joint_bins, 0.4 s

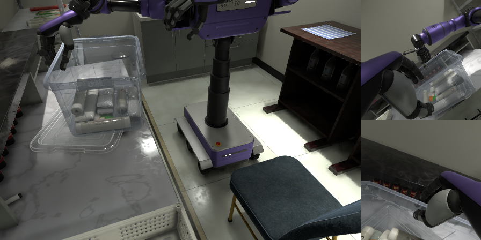R joints 90 118 -68 121 54 -96 101, 379 -1009 1127, 27 -17 -95, -17 -98 12, 4, tips 26 67 217, 37 103 219, 8 92 217, -22 94 213, -47 109 191. L joints 115 -4 -88 96 102 -22 8, 416 -451 1224, -6 -50 -87, 11 86 -50, 90, tips 27 -24 217, 37 -140 219, 7 -140 219, -22 -141 213, -48 -145 191. Torso joints 402. Camera 1514 -821 1565, -76 25 -60, 33 94 -3

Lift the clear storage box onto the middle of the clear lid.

127 128 128 123 127 132 125 0 128 128 128 128 128 128 128 128 128 128 128 128 128 128 128 128 128 128 128 128 128 128 137 128 128 128 128 128 128 128 128 128 128 128 128 128 128 128 128
